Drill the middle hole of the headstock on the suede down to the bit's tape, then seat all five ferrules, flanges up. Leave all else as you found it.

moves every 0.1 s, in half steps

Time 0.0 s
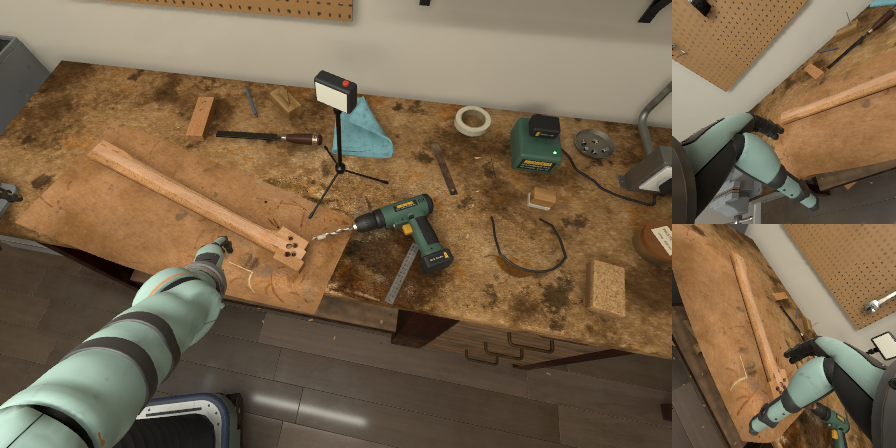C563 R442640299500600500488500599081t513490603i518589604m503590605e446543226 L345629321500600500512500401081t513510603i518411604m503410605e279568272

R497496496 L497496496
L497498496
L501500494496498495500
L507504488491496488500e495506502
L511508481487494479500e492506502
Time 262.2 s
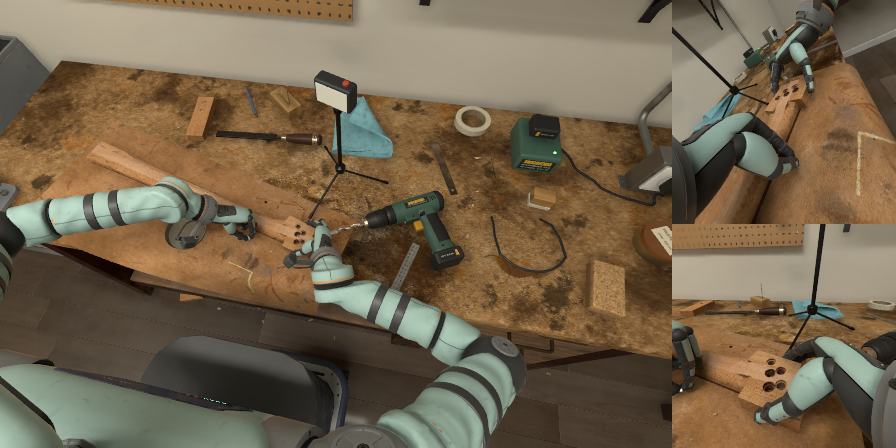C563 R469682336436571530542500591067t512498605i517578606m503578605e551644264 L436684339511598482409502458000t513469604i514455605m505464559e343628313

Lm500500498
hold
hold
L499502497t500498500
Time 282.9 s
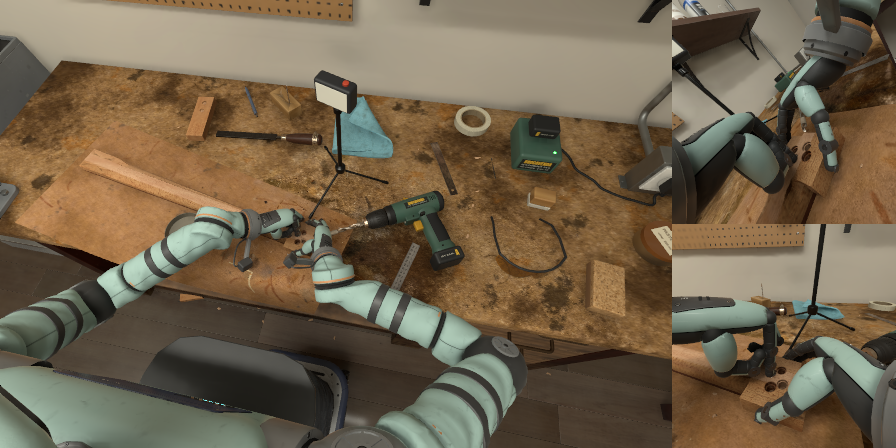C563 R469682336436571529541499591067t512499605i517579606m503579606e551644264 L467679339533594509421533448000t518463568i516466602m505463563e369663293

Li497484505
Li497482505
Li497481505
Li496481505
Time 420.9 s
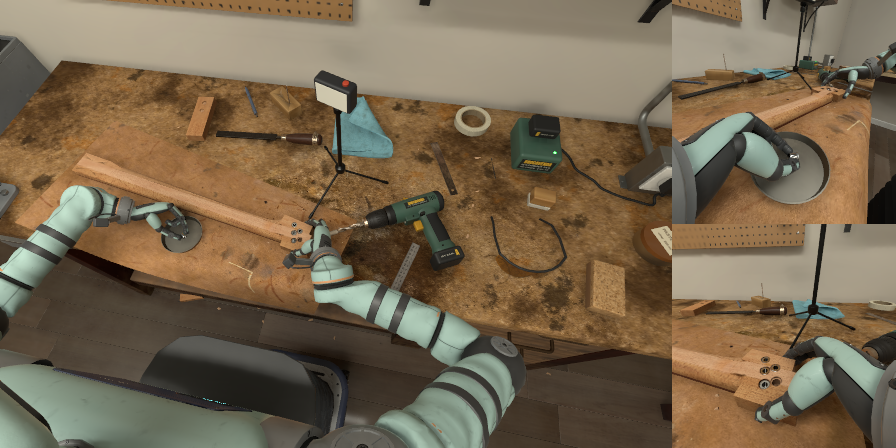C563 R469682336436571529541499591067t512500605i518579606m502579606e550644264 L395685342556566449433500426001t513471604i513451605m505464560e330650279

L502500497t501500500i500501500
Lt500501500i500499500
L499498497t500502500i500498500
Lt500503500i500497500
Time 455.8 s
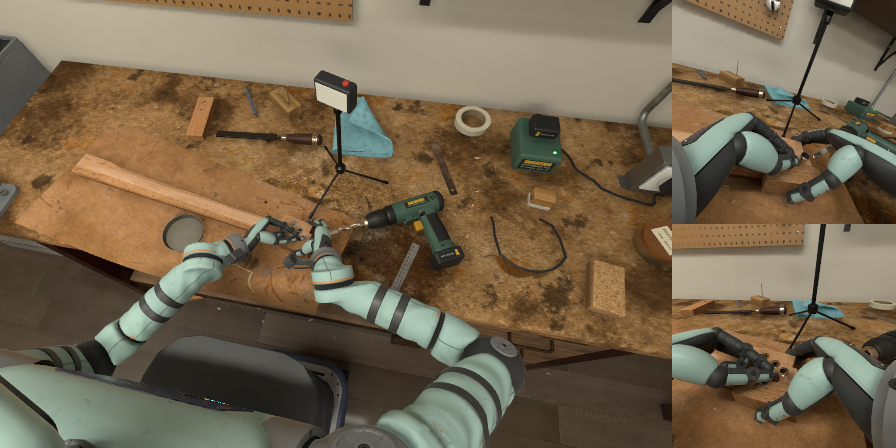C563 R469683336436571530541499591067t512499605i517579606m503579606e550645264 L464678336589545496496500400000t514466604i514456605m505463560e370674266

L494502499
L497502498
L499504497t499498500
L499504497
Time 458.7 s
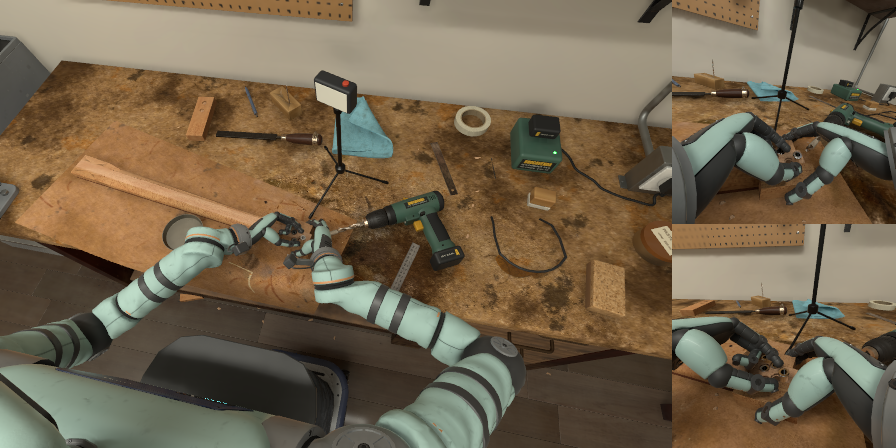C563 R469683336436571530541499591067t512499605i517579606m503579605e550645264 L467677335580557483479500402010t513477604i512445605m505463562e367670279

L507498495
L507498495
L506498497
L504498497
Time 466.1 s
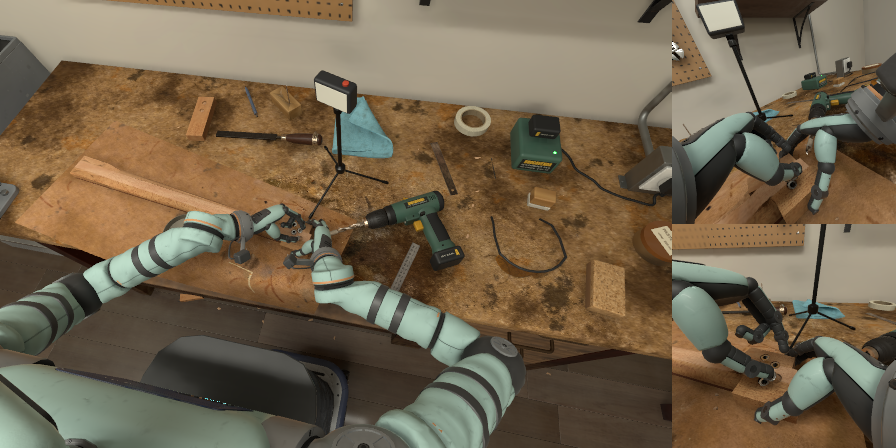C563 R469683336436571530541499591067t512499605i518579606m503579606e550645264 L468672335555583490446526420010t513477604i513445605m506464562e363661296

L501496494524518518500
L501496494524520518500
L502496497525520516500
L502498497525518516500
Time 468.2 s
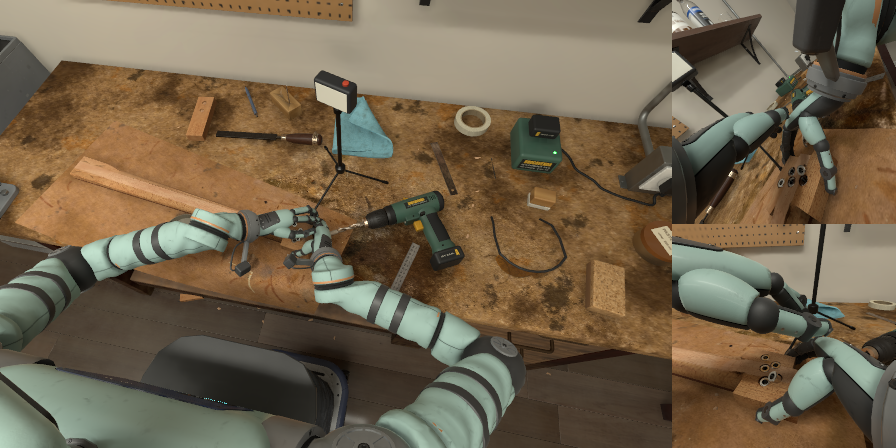C563 R469683336436571529541499591067t511500605i517579605m503579605e550645264 L468672335533594509421533448000t544429575i514418606m503424604e363652306

Lt472537496i498548503m503557459
Li502531497
Lt487517494i501513497
Lt495506499m500501496
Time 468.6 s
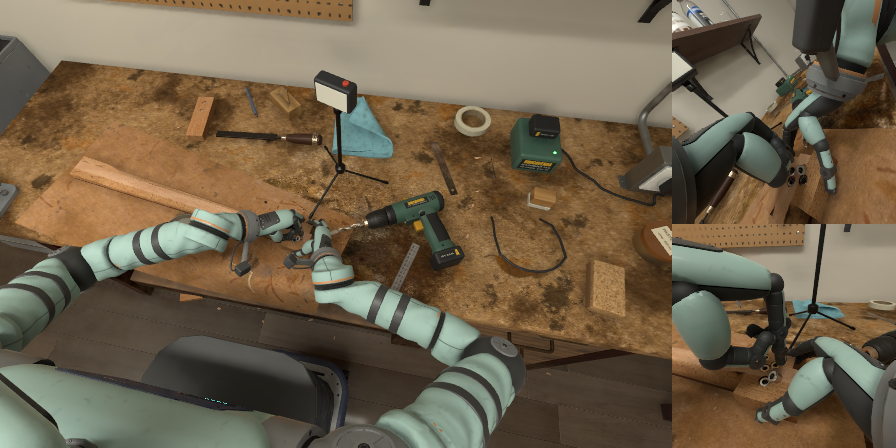C563 R469683336436571530541499591067t511500605i517579605m503579605e550645264 L468672335533594509421532448000t520461569i514458605m505463564e363652306

Lt498502499i500503499
Rt504527499m500490499 L495504497t499501499
L489512496
L486514497t499500499
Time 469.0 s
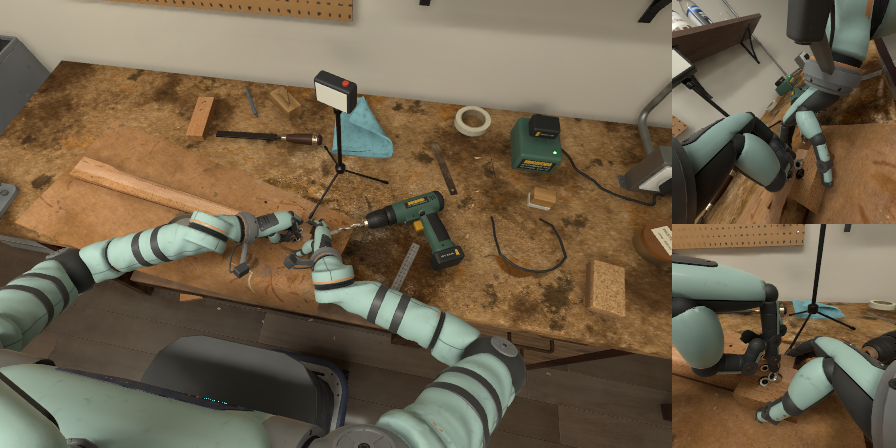C563 R469683336436571529541499591067t511500605i517579605m503579605e550645264 L467674334533594509421533448000t519463568i515460604m505463563e362653305

L486512497
L490508497t499500500
L498504499
L503502499
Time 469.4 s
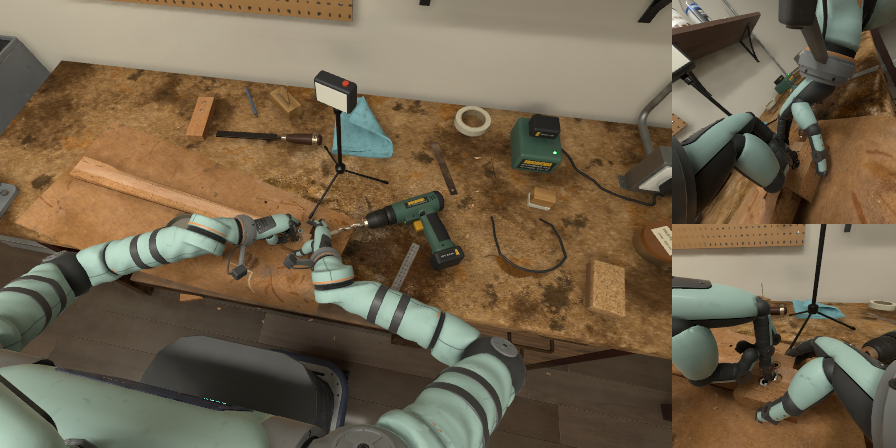C563 R469683336436571530541499591067t511500605i517579605m503579605e550645264 L465676334533594509421532448000t518463567i515461604m505463563e361653304

L507500499
L508498498
Rt505527500 L508498498i500498501
L510498499i500498501
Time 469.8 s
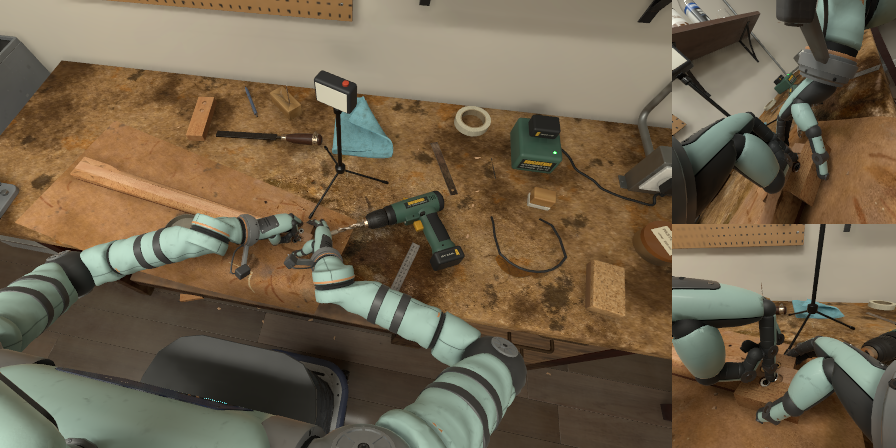C563 R469683336436571530541499591067t510500605i517579605m502580605e551645264 L467677335533594509421532448000t518463567i515464603m505463563e362653304

L510498499
Li499495502
hold
L502500497i499494502
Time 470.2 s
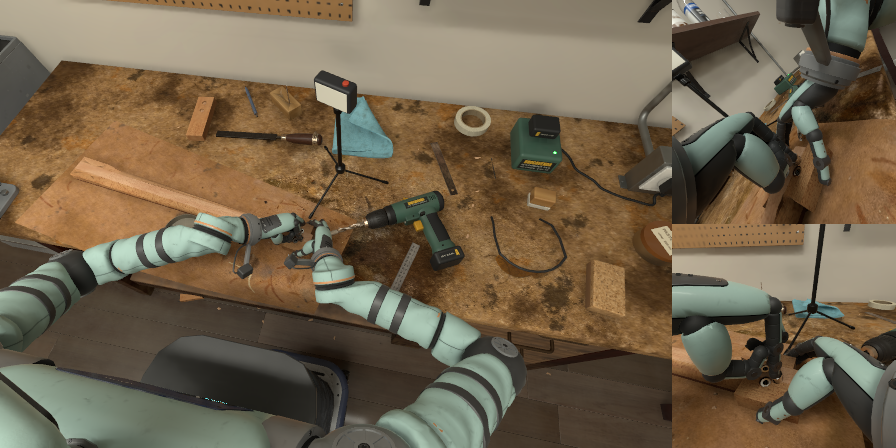C563 R469683336436571529541499591067t510500605i517579605m502580605e551645264 L468676335533594509421532448000t518463567i515463603m505463563e363654305

Rt507527500i501482501m500490500 Li499494502
Li499494502
L501500498i499494502
L501498498i499494502
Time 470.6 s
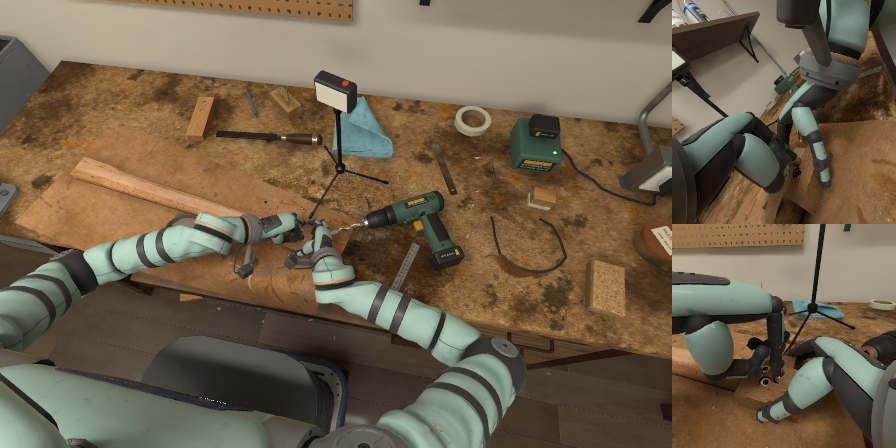C563 R469683336436571529541499591067t510500605i517580605m502580606e551645264 L468676335533594509421533448000t518463567i515461604m505463563e363654305

L504498497
Li499493502
L501502498
L501504498
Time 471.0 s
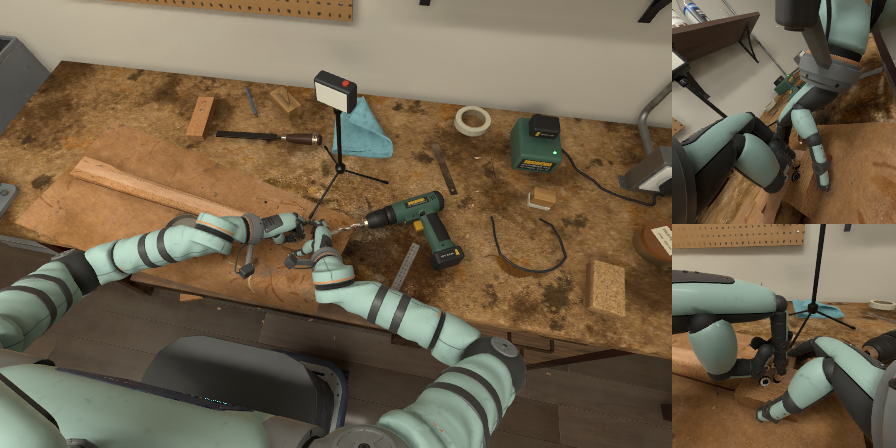C563 R469683336436571529541499591067t511501605i517580605m502580606e550645264 L469676335533594509421533448000t518463567i514459605m505463563e364654305

hold
L498504499i499496501
Li500501500
Li500502499
Li500503499
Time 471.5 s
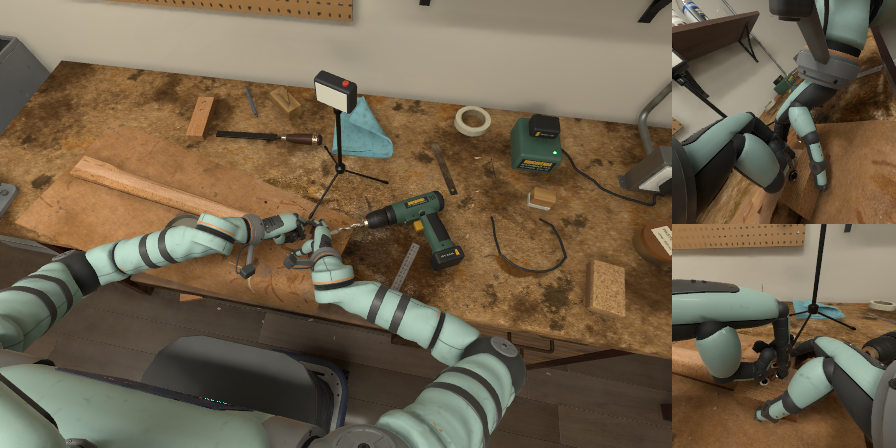C563 R469683336436571530541499591067t512500605i518580606m502580606e550645264 L469677335533594509421533448000t518463567i514458605m505463563e364654305

hold
hold
L498496499i500502499
L496494503
L494494503i500502499
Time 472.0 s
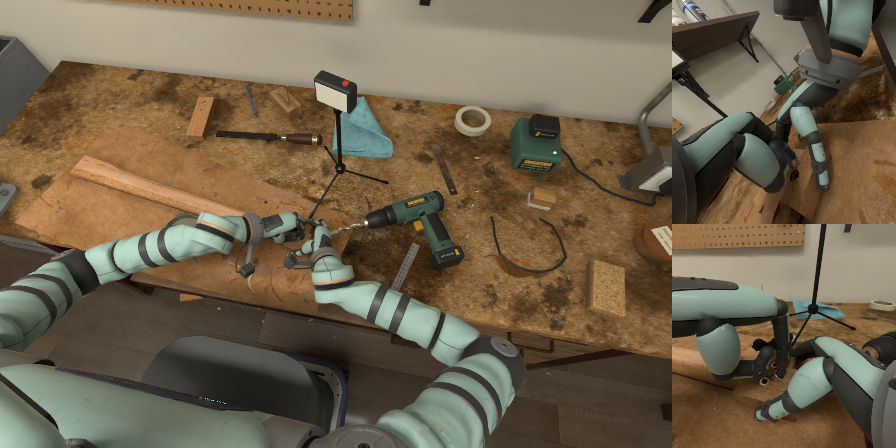C563 R469683336436571530541499591067t513500605i518580606m502580606e550645264 L469677336533594509421532448000t518463567i514460604m505463563e364654305

L489496503i500502499
L488498500i500502500
L489498496
L491498491
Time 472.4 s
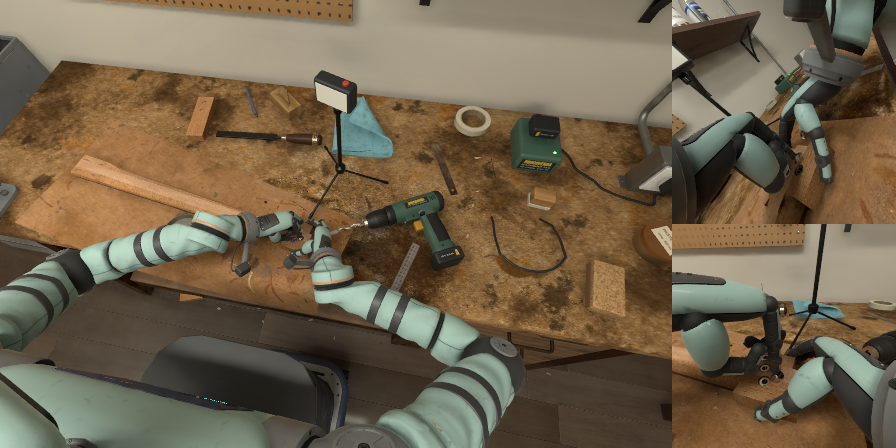C563 R469683336436571530541499591067t513500605i518580606m502580606e550645264 L466676336533594509421533448000t518463567i514459605m505463563e362653305

L498500487
L504500489
Rt504527499 L509500491i501504499
L508500498
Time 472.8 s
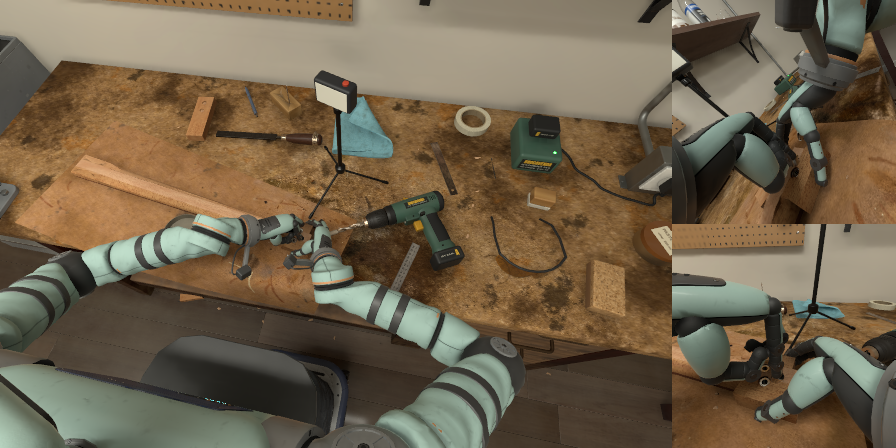C563 R469683336436571530541499591067t512500605i518580606m502580606e550645264 L468676334533594509421533448000t518463567i515461604m505463563e363654304

L505500503
L500500504
L494500503
hold
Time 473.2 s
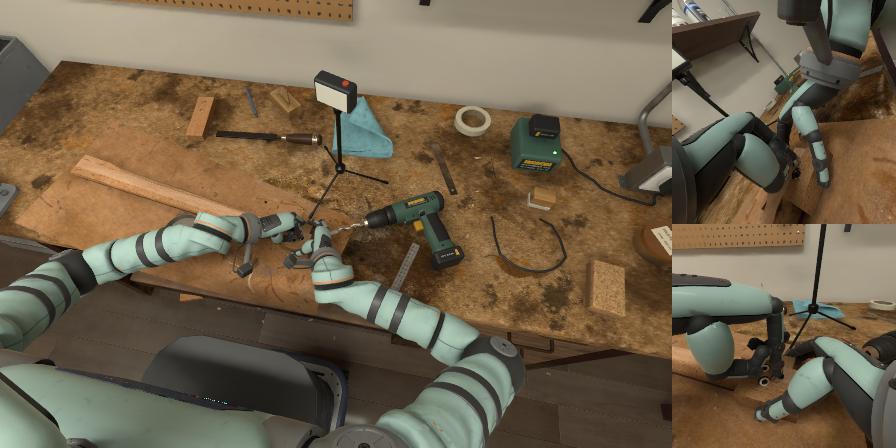C563 R469683336436571530541499591067t512500605i518580606m502580606e550645264 L468676335533594509421533448000t518463567i515461604m505463563e363653305

L495500497i499500500
hold
Rt503526499i500481500 L497500496
hold
Li500501500
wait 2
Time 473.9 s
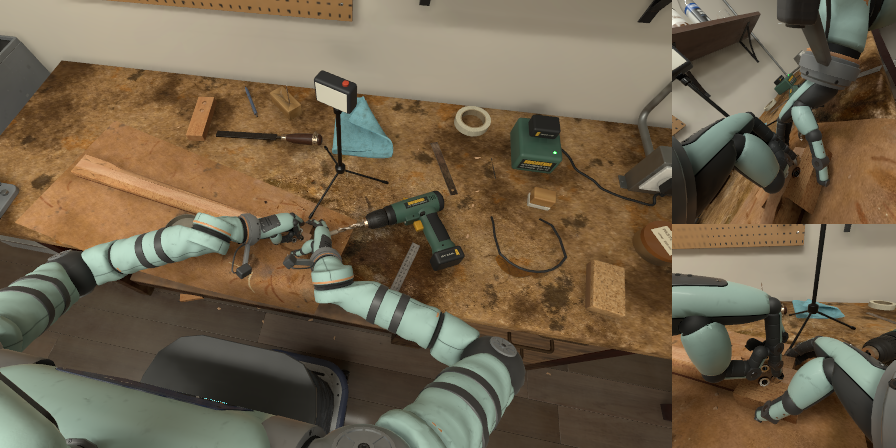C563 R469683336436571530541499591067t512500605i518579606m502580606e550645264 L467676335533594509421533448000t518463567i514460605m505463563e363653305

L497498498
L495498497
L492498498
hold
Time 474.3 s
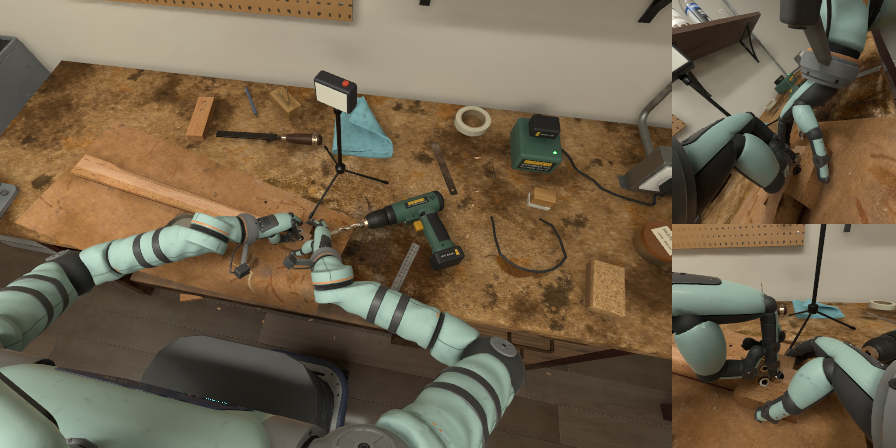C563 R469683336436571530541499591067t512500605i518579606m502580606e550645264 L466676335533594509421533448000t518463567i514460604m505463563e362653304

L495500497
Li499500500
L499502497
L499504497i500501500
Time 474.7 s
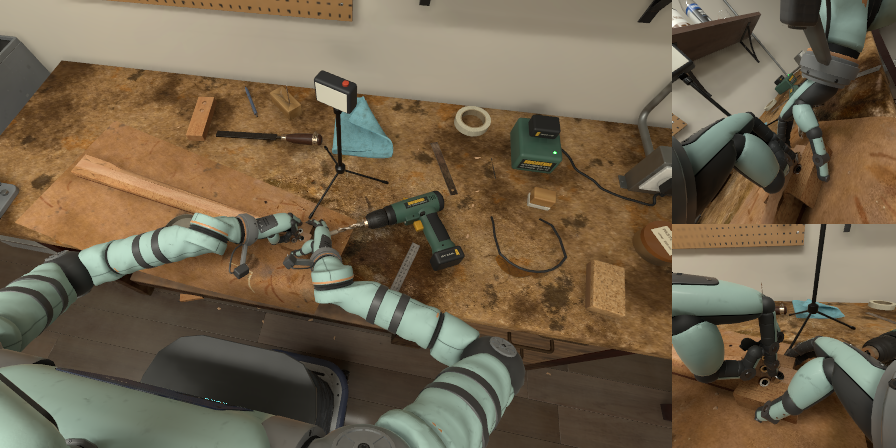C563 R469683336436571530541499591067t512500605i517579606m502580606e550645264 L466676335533594509421533448000t518463567i514459605m505463563e362653304

hold
L498504499
hold
hold
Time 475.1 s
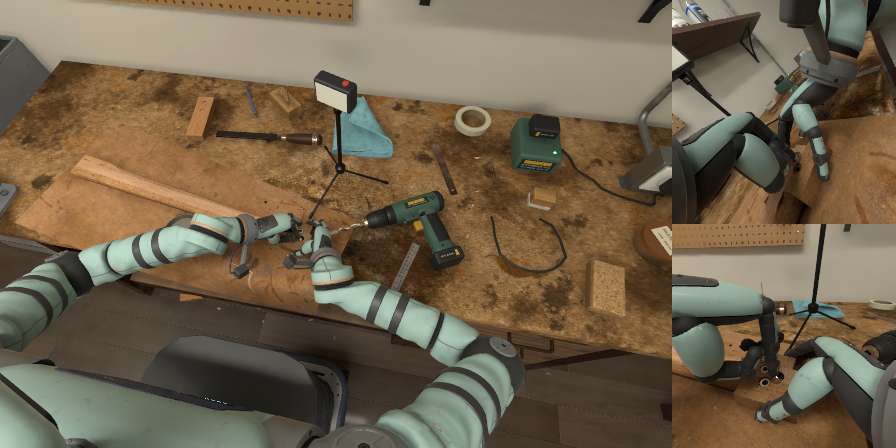C563 R469683336436571530541499591067t511500605i517579605m502580606e550645264 L466677335533594509421533448000t518463567i514459605m505463563e361653304

L499496497i500502499
L499488497
Rt503527499m501490499 L502484501i500503499
L503482502
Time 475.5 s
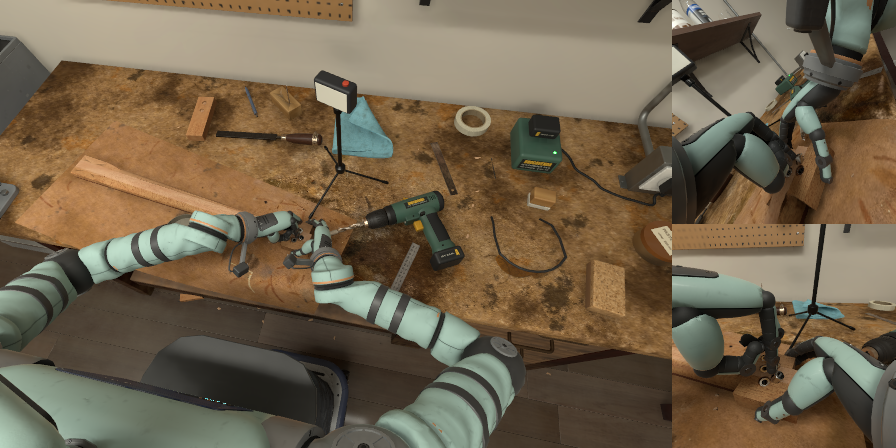C563 R469683336436571530541499591067t512500605i518579606m502579606e550645264 L466674335533594509421533448000t518463567i515461604m505463563e362653305

L503486502i500500501
L502488501
hold
L501496498
hold
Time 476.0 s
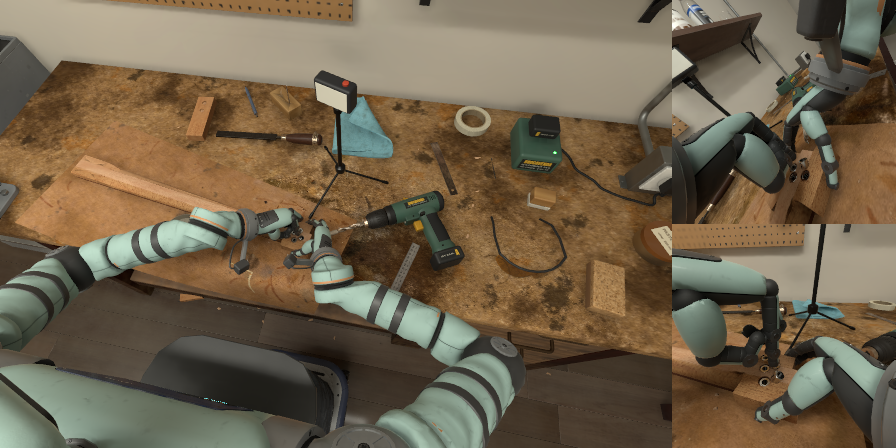C563 R469683336436571530541499591067t512500605i518579606m502579606e550645264 L467673336533594509421532448000t518463567i515461604m505463563e363652306

hold
hold
L505502496
L511510492
L508512493
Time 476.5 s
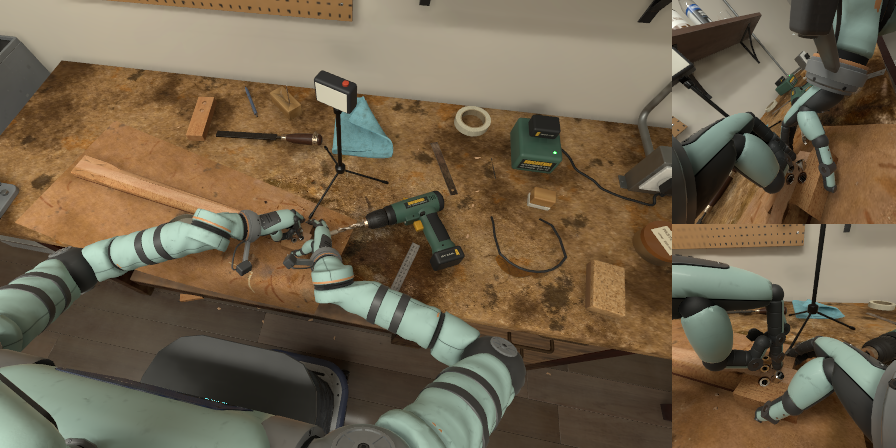C563 R469683336436571530541499591067t512500605i518579606m502579606e550645264 L468674335533594509421532448000t518463567i515461604m505463563e364653306

L502510497
L499508497
L497504496
hold
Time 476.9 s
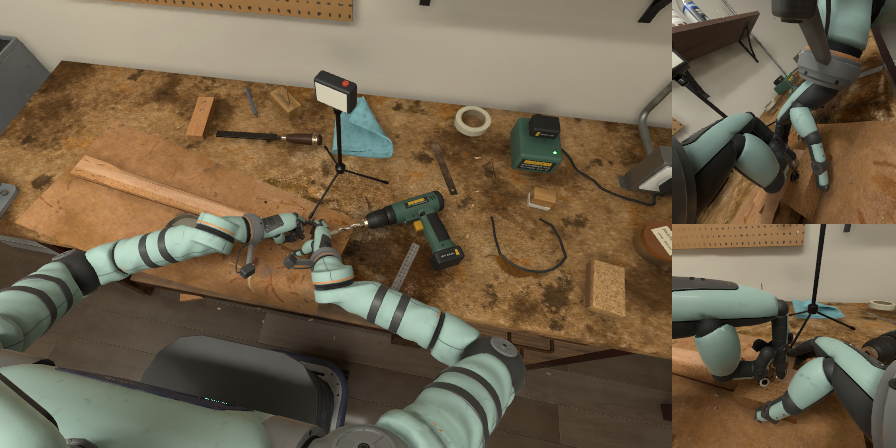C563 R469683336436571530541499591067t512500605i518579606m502579606e550645264 L469677335533594509421533448000t518463567i515461604m505463563e364654305

Li500499500
Li500499500
L498498499i499498501
hold
L497498498
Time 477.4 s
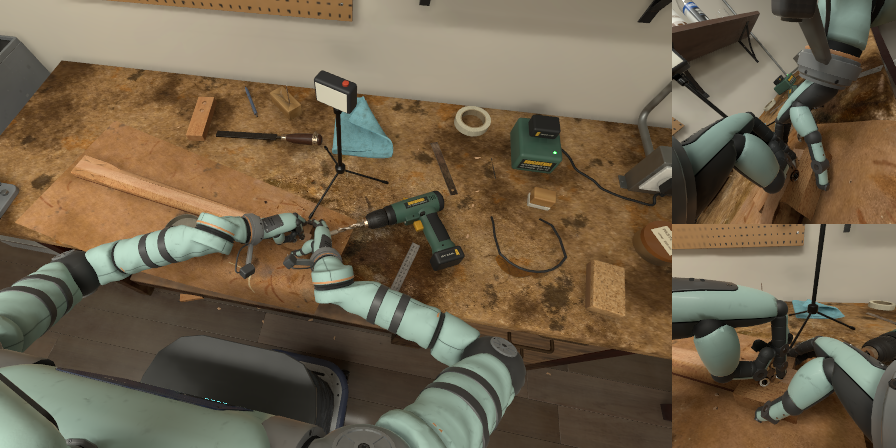C563 R469683336436571530541499591067t512500605i518579606m502579606e550645264 L469677335533594509421532448000t518463567i514460605m505463563e364654305

L495498497
L493496496
hold
L495498497
